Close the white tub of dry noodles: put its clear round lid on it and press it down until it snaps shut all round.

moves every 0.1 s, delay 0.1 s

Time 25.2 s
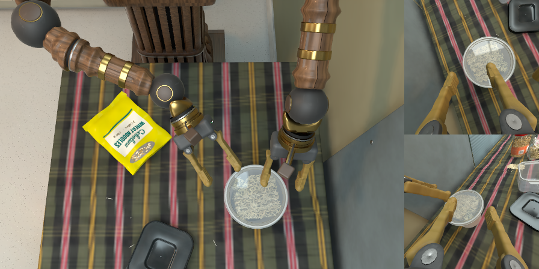C573 R507692290554543428418545465060e406654363 L543695286494586450401500513059e549605384

R474478523 L512476524500500500500
R484488515 L508486515
L503493508
hold
hold
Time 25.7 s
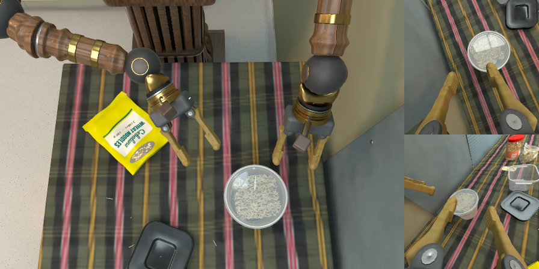C573 R498685296554544428418545465060e398649363 L547687293493586450401500513059e552600390

R500500503
hold
hold
hold
hold
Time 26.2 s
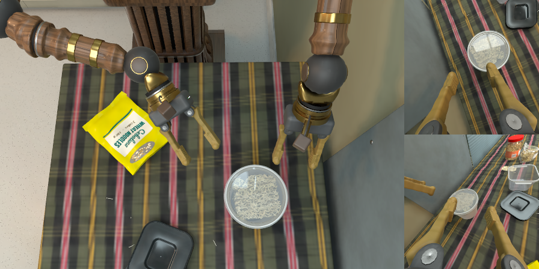C573 R498685296554544428418545465060e398649363 L547687293493586450401500513059e551600390

hold
hold
hold
hold
hold
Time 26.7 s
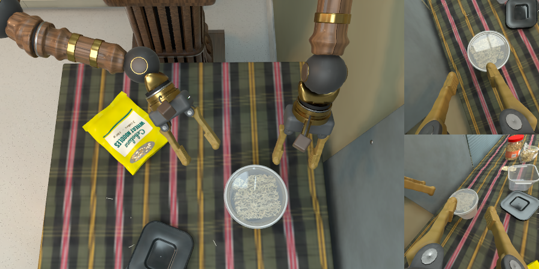C573 R498685296554544428418545465060e398649363 L547687293493586450401500513059e551600390

done
